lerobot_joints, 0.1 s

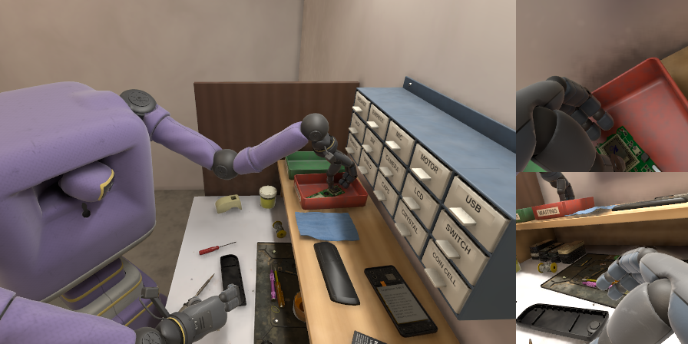R joints 97 8 -129 58 -157 -40 -56, 566 58 84, -50 61 -62, 70 71 13, 66, tips 17 -1 106, 26 81 106, 7 81 106. L joints 67 17 10 68 -20 -98 30, 649 501 181, -3 -4 -100, -53 -85 5, 28, tips 17 -19 106, 26 -62 107, 7 -62 107. Torso joints 262. Camera 893 -230 650, -51 70 -51, 81 59 1
{"right_j1.pos": 97.3, "right_j2.pos": 8.0, "right_j3.pos": -128.8, "right_j4.pos": 57.9, "right_j5.pos": -157.1, "right_j6.pos": -39.7, "right_j7.pos": -55.9, "right_grip.pos": 80, "right_thumb_x.pos": 17.1, "right_thumb_y.pos": -1.0, "right_thumb_z.pos": 105.7, "right_index_x.pos": 26.3, "right_index_y.pos": 81.0, "right_index_z.pos": 106.5, "right_middle_x.pos": 7.2, "right_middle_y.pos": 81.0, "right_middle_z.pos": 106.5, "left_j1.pos": 66.8, "left_j2.pos": 17.3, "left_j3.pos": 9.9, "left_j4.pos": 68.2, "left_j5.pos": -19.6, "left_j6.pos": -98.4, "left_j7.pos": 30.4, "left_grip.pos": 34, "left_thumb_x.pos": 16.8, "left_thumb_y.pos": -18.8, "left_thumb_z.pos": 105.7, "left_index_x.pos": 26.3, "left_index_y.pos": -62.3, "left_index_z.pos": 106.7, "left_middle_x.pos": 7.2, "left_middle_y.pos": -62.3, "left_middle_z.pos": 106.7, "t1.pos": 261.7}

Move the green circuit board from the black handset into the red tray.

{"right_j1.pos": 97.3, "right_j2.pos": 8.1, "right_j3.pos": -128.8, "right_j4.pos": 57.9, "right_j5.pos": -157.1, "right_j6.pos": -39.7, "right_j7.pos": -55.9, "right_grip.pos": 80, "right_thumb_x.pos": 17.5, "right_thumb_y.pos": -1.5, "right_thumb_z.pos": 105.8, "right_index_x.pos": 26.3, "right_index_y.pos": 80.6, "right_index_z.pos": 106.4, "right_middle_x.pos": 7.2, "right_middle_y.pos": 81.8, "right_middle_z.pos": 106.4, "left_j1.pos": 67.0, "left_j2.pos": 17.3, "left_j3.pos": 8.3, "left_j4.pos": 71.4, "left_j5.pos": -21.1, "left_j6.pos": -99.6, "left_j7.pos": 29.8, "left_grip.pos": 37, "left_thumb_x.pos": 16.6, "left_thumb_y.pos": -17.7, "left_thumb_z.pos": 105.8, "left_index_x.pos": 26.3, "left_index_y.pos": -63.2, "left_index_z.pos": 106.7, "left_middle_x.pos": 7.2, "left_middle_y.pos": -63.2, "left_middle_z.pos": 106.7, "t1.pos": 261.7}
